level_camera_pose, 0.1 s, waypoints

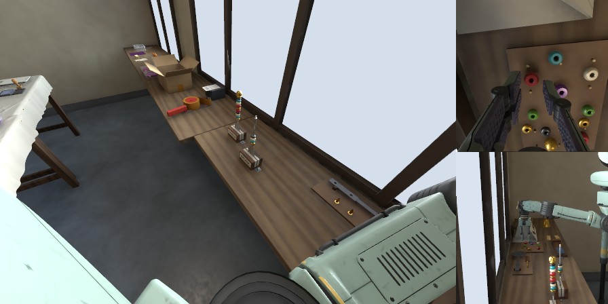R 651 500 -85, 0 100 0, -91 0 -41, 30. Base. Camera 1337, 0 68 73, 100 0 0
R663625229500600500409500459030 B500500500

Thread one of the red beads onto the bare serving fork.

R663630229500600500410500457030
